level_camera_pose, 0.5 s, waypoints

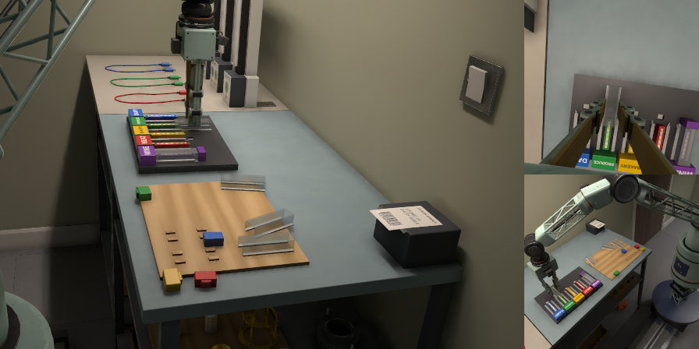R -142 519 1492, 0 100 0, 28 0 -96, 30. Base. Camera 1438, 4 41 91, 100 -9 0
R465630623500600500528500404030 B500500500

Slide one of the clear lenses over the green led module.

R449630618501600500528500404026
